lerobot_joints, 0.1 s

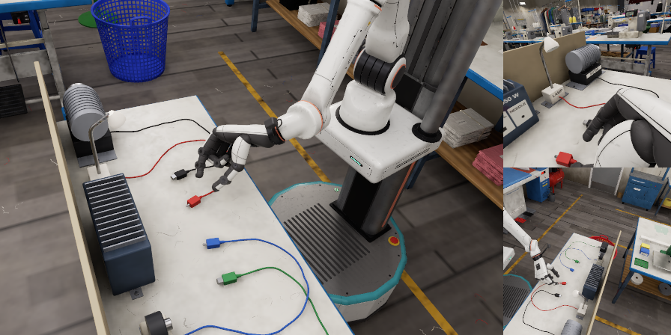R joints -13 12 137 92 -46 28, 612 -19 58, 65 11 -75, 17 -99 0, 23, tips 21 35 177, 22 97 178, 9 62 105, -14 57 94, -30 55 85. Torso joints 483. Base. Camera 1025 613 817, -48 -55 -69, -80 59 9
{"j1.pos": -13.0, "j2.pos": 11.6, "j3.pos": 137.2, "j4.pos": 92.2, "j5.pos": -46.3, "j6.pos": 28.2, "grip.pos": 17, "thumb_x.pos": 21.1, "thumb_y.pos": 35.3, "thumb_z.pos": 176.5, "index_x.pos": 21.7, "index_y.pos": 96.8, "index_z.pos": 178.1, "middle_x.pos": 8.9, "middle_y.pos": 62.1, "middle_z.pos": 105.5, "ring_x.pos": -13.7, "ring_y.pos": 57.3, "ring_z.pos": 93.7, "little_x.pos": -30.2, "little_y.pos": 55.3, "little_z.pos": 84.8, "t1.pos": 483.1, "forward.pos": 0.0, "left.pos": 0.0, "turn_left.pos": 0.0}

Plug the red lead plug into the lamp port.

{"j1.pos": -13.1, "j2.pos": 11.8, "j3.pos": 137.0, "j4.pos": 92.7, "j5.pos": -46.4, "j6.pos": 28.0, "grip.pos": 16, "thumb_x.pos": 21.4, "thumb_y.pos": 35.5, "thumb_z.pos": 176.6, "index_x.pos": 21.6, "index_y.pos": 97.1, "index_z.pos": 178.1, "middle_x.pos": 8.8, "middle_y.pos": 61.6, "middle_z.pos": 105.9, "ring_x.pos": -13.8, "ring_y.pos": 57.4, "ring_z.pos": 93.8, "little_x.pos": -29.9, "little_y.pos": 55.3, "little_z.pos": 84.9, "t1.pos": 483.2, "forward.pos": 0.1, "left.pos": -0.1, "turn_left.pos": 0.0}
